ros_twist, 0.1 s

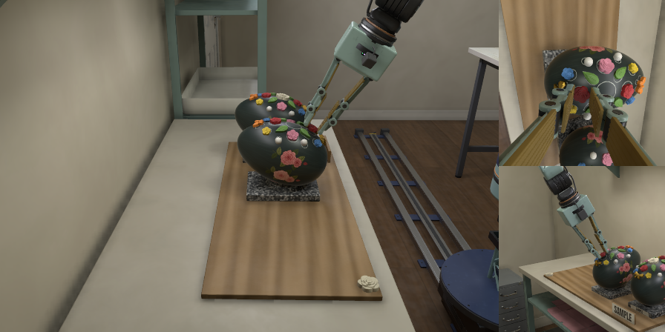R 834 351 1071, 48 -9 -87, 86 -14 49, 27. Base. Camera 966 1412 1446, 3 -90 -43, -100 -3 -1

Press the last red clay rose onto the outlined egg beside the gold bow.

twist: {linear: {x: 0.008, y: -0.004, z: -0.019}, angular: {x: 0.00, y: 0.00, z: 0.00}}
gripper: {position: 0.022}
cmd_vel: {linear: {x: 0.000, y: 0.000}, angular: {z: 0.00}}
